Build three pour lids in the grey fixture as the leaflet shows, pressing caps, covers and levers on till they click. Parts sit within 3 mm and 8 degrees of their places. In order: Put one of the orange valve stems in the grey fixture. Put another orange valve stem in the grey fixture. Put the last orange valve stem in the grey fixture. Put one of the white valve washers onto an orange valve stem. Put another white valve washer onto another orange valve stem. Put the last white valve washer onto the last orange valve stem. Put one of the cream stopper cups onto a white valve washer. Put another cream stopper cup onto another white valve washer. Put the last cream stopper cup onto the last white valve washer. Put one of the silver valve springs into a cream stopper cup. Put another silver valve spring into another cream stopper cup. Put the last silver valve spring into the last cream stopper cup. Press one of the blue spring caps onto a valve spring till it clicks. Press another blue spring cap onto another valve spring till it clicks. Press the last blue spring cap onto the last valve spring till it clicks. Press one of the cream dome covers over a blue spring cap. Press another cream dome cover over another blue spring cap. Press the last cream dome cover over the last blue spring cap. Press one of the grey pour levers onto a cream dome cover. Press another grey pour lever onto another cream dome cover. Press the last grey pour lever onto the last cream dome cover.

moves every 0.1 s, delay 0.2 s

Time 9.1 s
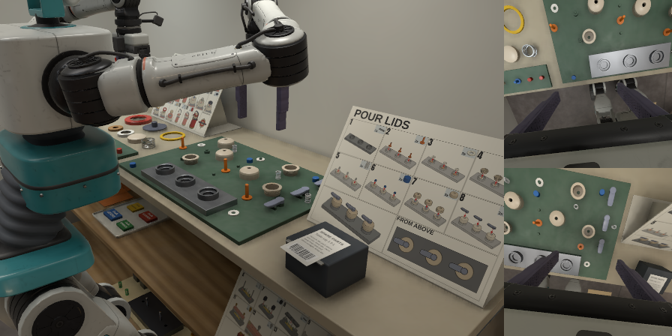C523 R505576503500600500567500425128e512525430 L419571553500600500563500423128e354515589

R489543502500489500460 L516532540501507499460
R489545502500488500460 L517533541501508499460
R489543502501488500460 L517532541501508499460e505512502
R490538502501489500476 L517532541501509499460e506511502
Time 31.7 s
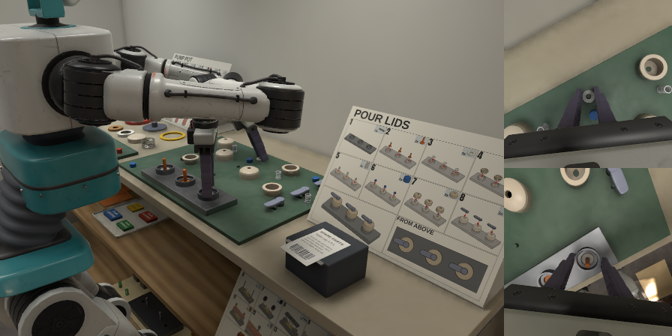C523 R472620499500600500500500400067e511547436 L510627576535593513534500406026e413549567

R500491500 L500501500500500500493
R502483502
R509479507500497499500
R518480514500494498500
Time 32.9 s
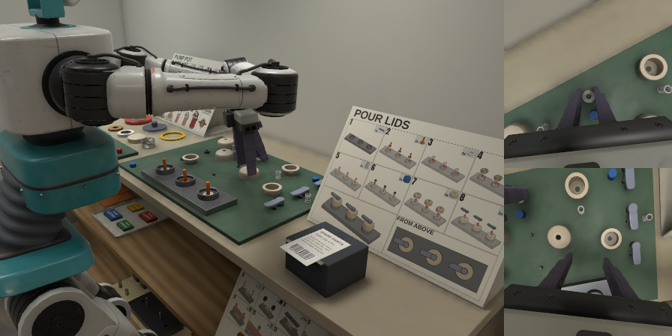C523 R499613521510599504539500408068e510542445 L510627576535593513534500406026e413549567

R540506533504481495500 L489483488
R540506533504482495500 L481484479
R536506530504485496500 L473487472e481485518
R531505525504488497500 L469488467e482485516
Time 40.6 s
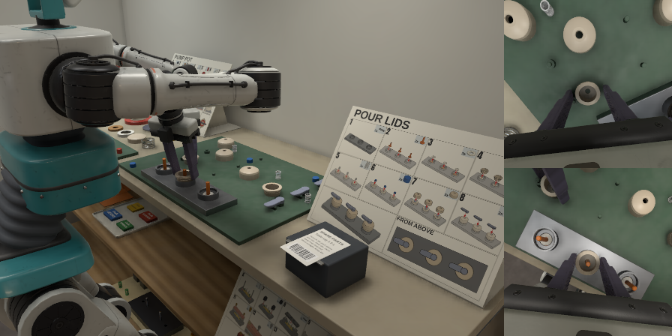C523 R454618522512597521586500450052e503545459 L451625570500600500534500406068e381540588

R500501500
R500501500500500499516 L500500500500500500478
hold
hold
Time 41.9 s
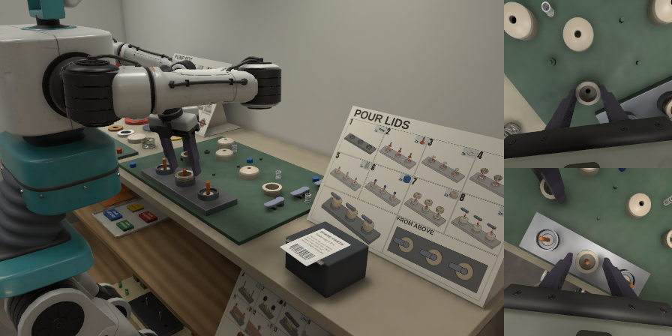C523 R455614522512597521586500450068e504542459 L450621568500600500534500406052e380538588

R547505492495500503500 L485478463e501482499
R549508492495500503500 L487481466e504487498
R549508492494500503500 L489485472
R548507492494500503500 L493488480
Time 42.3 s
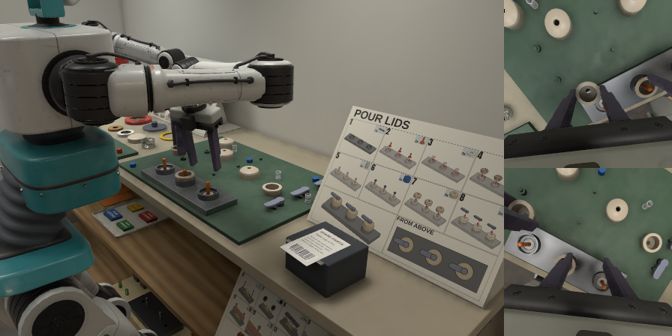C523 R471611519509598516587500450068e509540447 L444611553501600501534501406052e379532588

R548508492494500503500 L495493488
R548508493495500502500
R545507493495500502500 L500500499
R540506493496500502500
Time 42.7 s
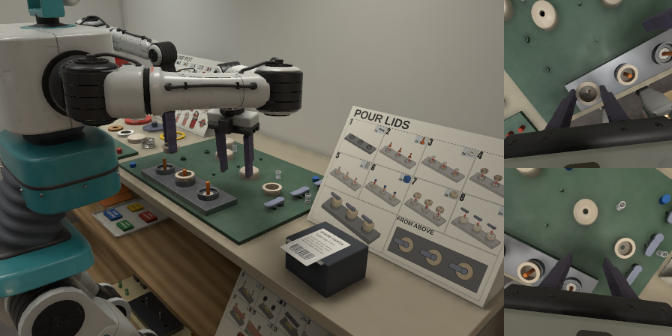C523 R493615515504600507587500450068e511541439 L441606544500600500534500406052e381529588

R532505495497500501500
R523504496498500500500
R514502498
hold
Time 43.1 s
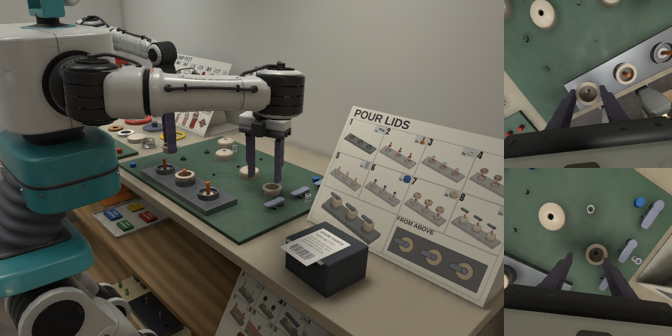C523 R510617512500600501587501450068e512542437 L441606544500600500534500406052e381529588

hold
hold
R500508500 L494503498
R501516500 L488506496
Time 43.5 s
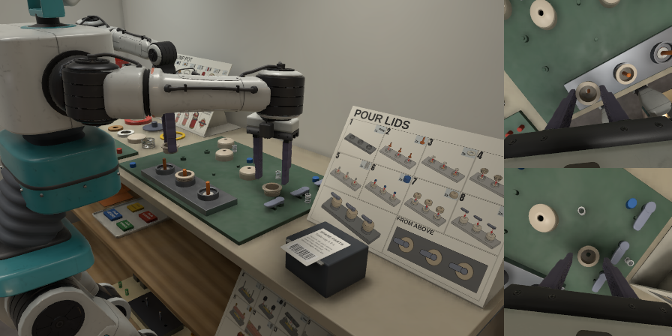C523 R513618512500600500587500450068e512542437 L441606544500600500534500406052e381529588

R501517501 L488510495500500499500
R500514501 L491513496
R500509500 L495514499
L498515500
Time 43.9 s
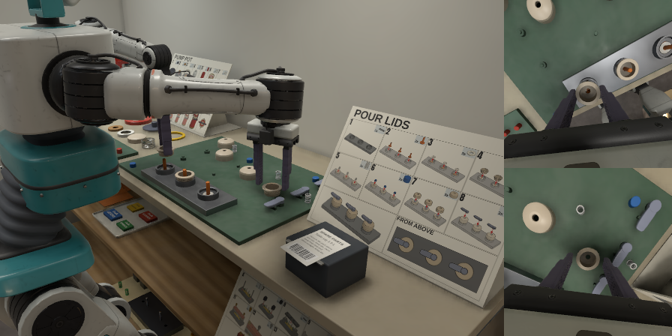C523 R514623512500600500587500450068e511544437 L437608542500600500534500406052e378530589

L500515500
L500514499
L500513500
L500511500
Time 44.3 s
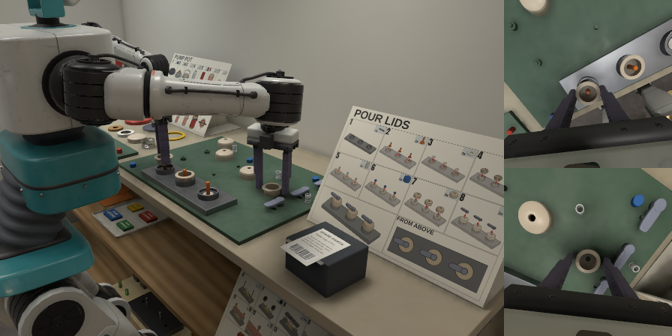C523 R514625512500600500587500450068e511545437 L436615542500600500534500406052e378534589

L500506500
hold
hold
R500500500499500500478 L500501500500500500512
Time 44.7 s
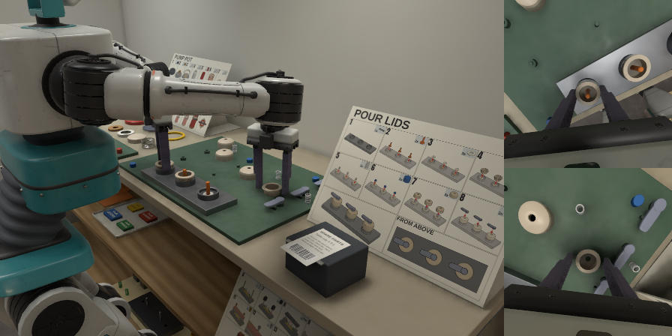C523 R514625512500600500587500450068e511545437 L436619542500600500534500406053e379536589

hold
hold
hold
hold
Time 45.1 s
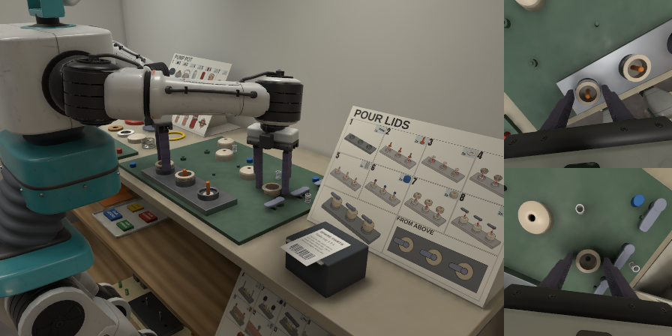C523 R514625512500600500587499450068e511545438 L436619542500600500534500406063e379536589

hold
hold
hold
R499496500500500500504 L501495500
R496489500 L501487501
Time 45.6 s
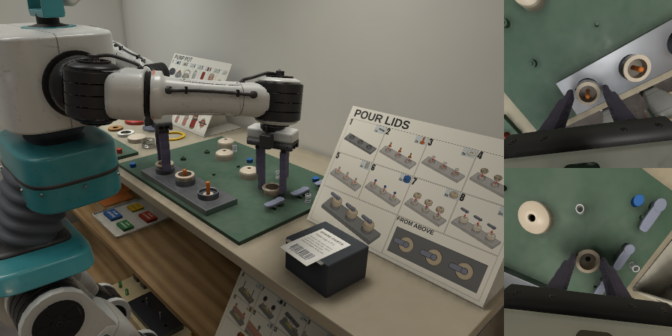C523 R514625512500600500587499450053e511545438 L436620542500600500534500406064e379536589

R488484498 L504481505500499499500
R476482495 L510479511e498488500
R465482493 L519484521501498499500e500489500
R458482491 L529495530501497498500e506497498
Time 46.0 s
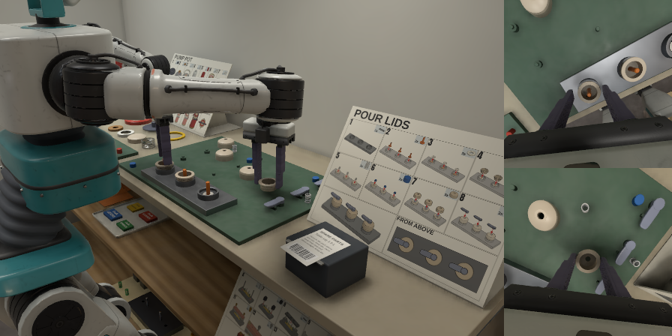C523 R510620511501600500587499450053e511543437 L437614543501600500535500406064e378534589

R454482491500500501500 L534503536501497497500e507501498
R453483490 L535505538502497497500
R456484491 L535506538502496496500
R461486492 L536506538502496496500
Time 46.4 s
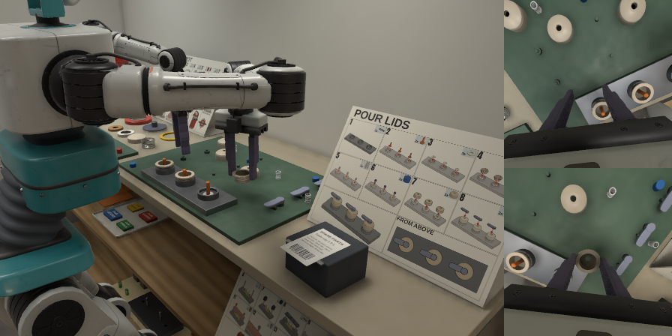C523 R491612508501600501587499450053e512540435 L450611557504600501538500408064e380532588

R469489494 L535507538502496496500
R478492495 L536506537503496496500
R487495497 L536506537503496496500e520505491
R495498499 L536506538503497496500e522504490
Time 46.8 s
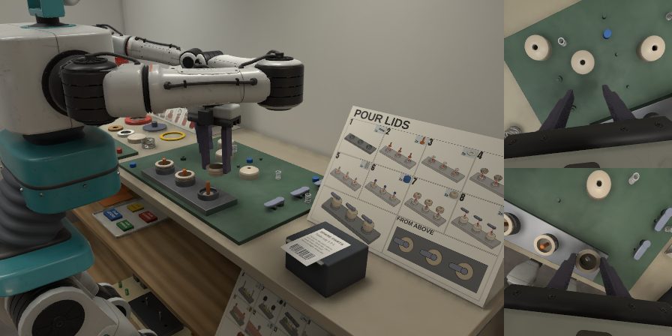C523 R476607505501600500587499450053e511537438 L465614573509600504544500410064e386535586

L534506536502497496500
L529506531502497497500
L524505525502498497500
L518503518502499498500
